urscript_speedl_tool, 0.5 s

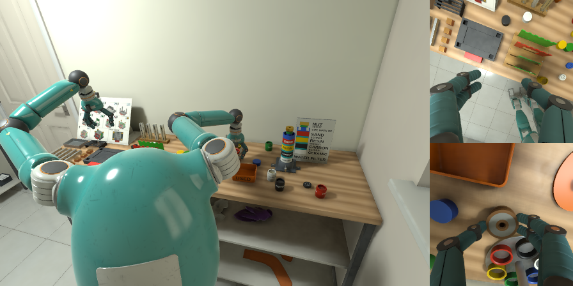R 71 672 1034, -1 100 1, -100 -1 -1, 48, tips 0 -32 145, 12 33 146, -12 32 147. L -560 425 997, 1 97 25, 100 -1 0, 70, tips 0 44 145, 12 -43 146, -12 -43 146. Base. Camera 708, -3 49 87, 100 6 0

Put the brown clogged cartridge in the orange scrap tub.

speedl(in_tool([0.110, -0.029, -0.133, 0.01, -0.02, 0.28]), a=5) # right
rq_move(189) # right
set_thumb([0.000, 0.000, 0.000]) # right
set_index([0.000, 0.000, 0.000]) # right
set_middle([0.000, 0.000, 0.000]) # right
speedl(in_tool([0.000, 0.000, 0.000, 0.00, 0.00, 0.00]), a=5) # left
rq_move(113) # left
set_thumb([0.000, 0.000, 0.000]) # left
set_index([0.000, 0.000, 0.000]) # left
set_middle([0.000, 0.000, 0.000]) # left
set_base([0.000, 0.000, 0.000])
